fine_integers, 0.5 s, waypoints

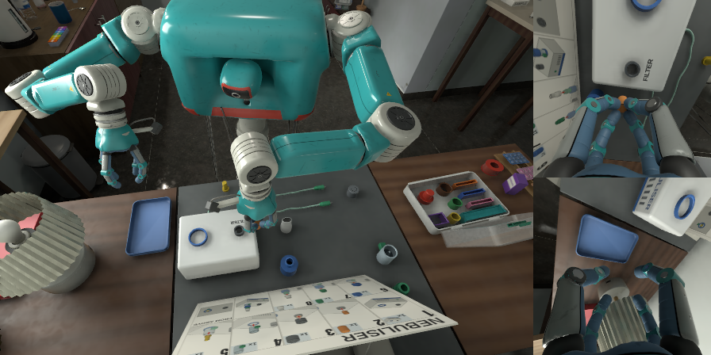R 412 -248 191, 43 3 -90, 89 -16 42, 50, tips 0 -32 123, 31 0 123, 0 32 123, -31 0 123. L 483 71 148, 1 1 -100, -39 -92 -1, 11, tips 0 13 122, 12 0 122, 0 -12 122, -12 0 122. Base. Camera 771 113 696, -60 -4 -80, -8 100 0
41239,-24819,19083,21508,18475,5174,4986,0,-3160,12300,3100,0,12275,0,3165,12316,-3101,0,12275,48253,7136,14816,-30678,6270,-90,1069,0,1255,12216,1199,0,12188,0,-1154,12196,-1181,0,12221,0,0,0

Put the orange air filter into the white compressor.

41235,-24752,19032,21503,18488,5132,4978,0,-3201,12360,3131,0,12282,0,3162,12279,-3132,0,12282,48681,2751,17138,-30740,6184,-228,0,0,915,12060,599,100,11988,0,-698,11992,-581,100,11921,46,4,-7
